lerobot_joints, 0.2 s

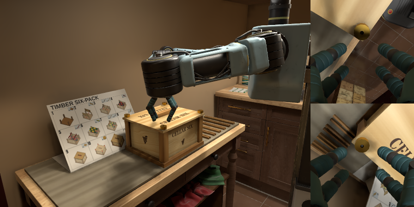R joints 75 31 -71 73 -106 92 98, 586 -169 245, 8 5 -100, -52 85 0, 40, tips 18 -28 131, 19 28 131, -19 28 131, -19 -28 131. L joints 77 48 -81 116 -98 98 -95, 414 169 242, -2 7 -100, -95 -31 0, 41, tips 19 28 131, 19 -29 131, -19 -28 131, -19 28 131. Torso joints 861. Base. Camera 16 906 533, 48 -83 -27, -87 -49 -3
{"right_j1.pos": 75.4, "right_j2.pos": 30.5, "right_j3.pos": -70.6, "right_j4.pos": 73.3, "right_j5.pos": -106.2, "right_j6.pos": 92.0, "right_j7.pos": 98.1, "right_grip.pos": 35, "right_thumb_x.pos": 18.4, "right_thumb_y.pos": -27.7, "right_thumb_z.pos": 130.9, "right_index_x.pos": 18.6, "right_index_y.pos": 28.1, "right_index_z.pos": 131.0, "right_middle_x.pos": -18.6, "right_middle_y.pos": 27.9, "right_middle_z.pos": 131.0, "right_ring_x.pos": -18.6, "right_ring_y.pos": -28.1, "right_ring_z.pos": 130.9, "left_j1.pos": 77.3, "left_j2.pos": 48.1, "left_j3.pos": -80.7, "left_j4.pos": 116.0, "left_j5.pos": -98.4, "left_j6.pos": 97.8, "left_j7.pos": -95.0, "left_grip.pos": 36, "left_thumb_x.pos": 18.8, "left_thumb_y.pos": 28.2, "left_thumb_z.pos": 130.8, "left_index_x.pos": 18.6, "left_index_y.pos": -28.6, "left_index_z.pos": 131.2, "left_middle_x.pos": -18.6, "left_middle_y.pos": -28.0, "left_middle_z.pos": 131.0, "left_ring_x.pos": -18.6, "left_ring_y.pos": 28.2, "left_ring_z.pos": 131.0, "t1.pos": 860.9, "forward.pos": 0.0, "left.pos": 0.0, "turn_left.pos": 0.0}

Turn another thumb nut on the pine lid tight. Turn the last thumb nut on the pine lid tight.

{"right_j1.pos": 76.9, "right_j2.pos": 40.8, "right_j3.pos": -67.2, "right_j4.pos": 87.1, "right_j5.pos": -101.7, "right_j6.pos": 98.3, "right_j7.pos": 101.5, "right_grip.pos": 36, "right_thumb_x.pos": 18.4, "right_thumb_y.pos": -27.8, "right_thumb_z.pos": 130.9, "right_index_x.pos": 18.6, "right_index_y.pos": 28.4, "right_index_z.pos": 131.0, "right_middle_x.pos": -18.6, "right_middle_y.pos": 28.1, "right_middle_z.pos": 131.0, "right_ring_x.pos": -18.6, "right_ring_y.pos": -28.4, "right_ring_z.pos": 131.0, "left_j1.pos": 81.4, "left_j2.pos": 55.4, "left_j3.pos": -76.1, "left_j4.pos": 120.9, "left_j5.pos": -91.5, "left_j6.pos": 102.9, "left_j7.pos": -97.3, "left_grip.pos": 36, "left_thumb_x.pos": 18.6, "left_thumb_y.pos": 28.6, "left_thumb_z.pos": 131.4, "left_index_x.pos": 18.6, "left_index_y.pos": -28.6, "left_index_z.pos": 131.1, "left_middle_x.pos": -18.6, "left_middle_y.pos": -27.7, "left_middle_z.pos": 130.7, "left_ring_x.pos": -18.6, "left_ring_y.pos": 27.9, "left_ring_z.pos": 130.7, "t1.pos": 860.8, "forward.pos": 0.0, "left.pos": 0.0, "turn_left.pos": 0.0}
